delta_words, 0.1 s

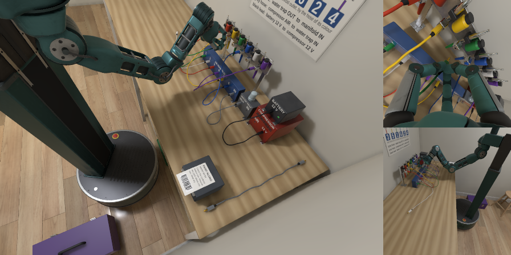R 192 484 815, 70 65 28, 58 -31 -75, 0, tips 0 -11 149, 0 0 144, -9 5 149. Base. Camera 1432, 8 84 54, 100 -9 0

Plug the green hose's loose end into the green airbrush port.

R right 19 down 3 away 9 ccw 1 tipleft 1 open 34t500529479i476486473m536480464
